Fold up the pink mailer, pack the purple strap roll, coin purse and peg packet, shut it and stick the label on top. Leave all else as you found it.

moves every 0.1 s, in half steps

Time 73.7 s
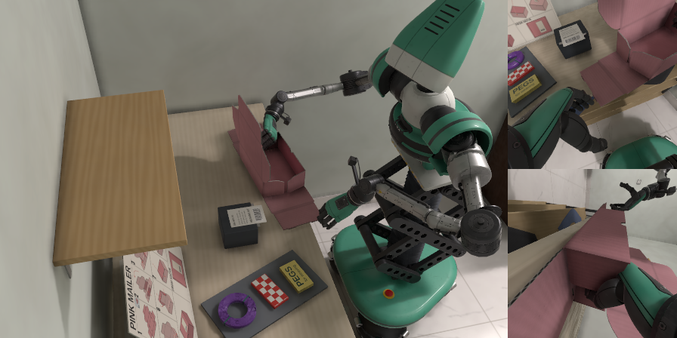C543 R497815618424553462542495409000t516540624i522554626m504552625r488552621l472550609e597788690 L564812534514591539595476522073t515497625i521409625m504409625r488409622l473411609e639750459

L492528496499498506500
L490556493496496512500
L492570496497496510500
L493560505
L489536520
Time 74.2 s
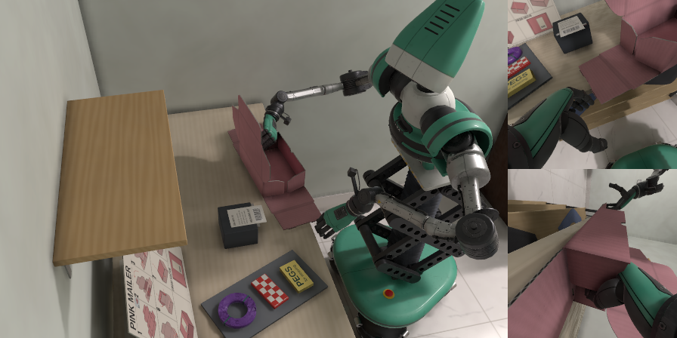C543 R497815618424553462542495409000t516540624i522554626m504552625r488552621l472550609e597788690 L562825533508592538595482524073t515497625i521409625m504409625r488409622l473411609e639754460

L488510531
L487472526
L488440518498500501500
L477420519499506506500
L466420524497512510500
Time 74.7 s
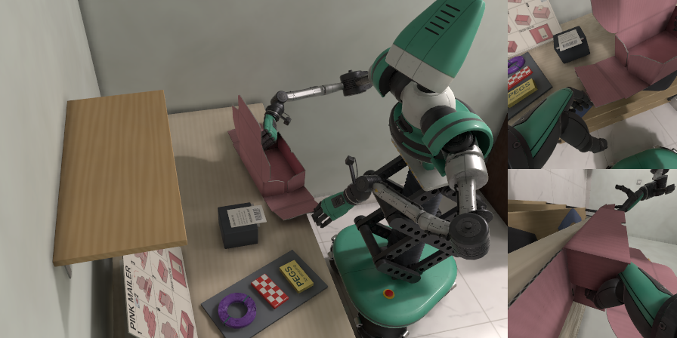C543 R497815618424553462542496409000t516540624i522554626m504552625r488552621l472550609e597788690 L560816538506593537596484525073t515497625i519410626m504409625r488409622l473411609e634755460

L460432526497514510500i502499500e466486504
L462444527496514512500i502499500
L465452527496516512500
L465456527496516512500i502498500
L466460532496516512500
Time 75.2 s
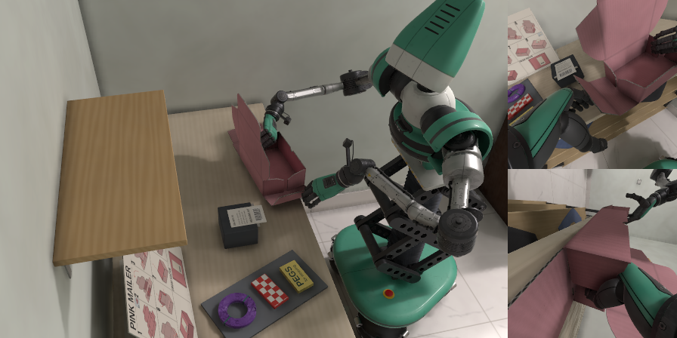C543 R497815618424553463542496409000t516540624i522554626m504552625r488552621l472550609e597788690 L550801545500594533599496512073t515497625i522410626m504409625r488409622l473411609e626753462

R498520497 L464466535496516512500
L463468538498516511500i500498499
L460470541498518511500
L452474554497524517500
L444480567497530520500e439504531
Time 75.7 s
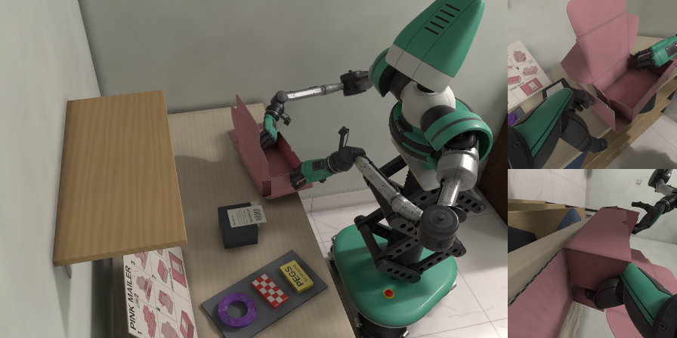C543 R497815618424552462542495409000t516539624i522553626m504552625r488552621l472550609e598788690 L542793554495595531600506497073t515497625i521411625m504409625r488409622l473411609e615754466

L448492569496534522500i501497500
R497520500 L458504559495534523500
L469516546494536519500i500497500
L472522537493536515500
L473524531493536510500
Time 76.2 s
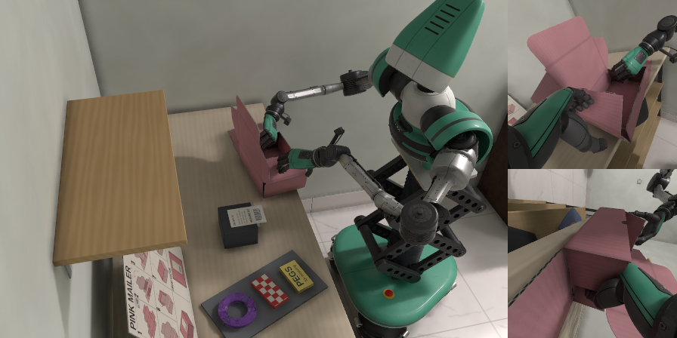C543 R497815618424553463541496409000t516539624i522553626m504552625r488552621l472550609e597788690 L532794568488595529592521466074t515497625i522407625m504409625r488409622l473411609e604756473

L472526527491538509500
L475526523491538509500i500501501
L476524517491538509500i500502501e479488512
L478522513491538509500i500501500e479486515
L478520511491538509500i500501500e477488516
